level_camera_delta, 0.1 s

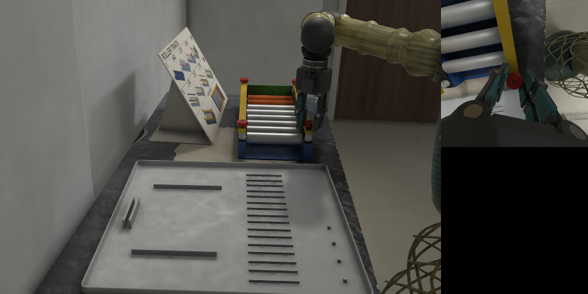R 243 464 1201, 0 100 0, 87 0 -50, 31. Base. Camera 1335, 0 41 91, 100 -1 0

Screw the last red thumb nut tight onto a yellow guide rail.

R500500500500500500469 B500500500
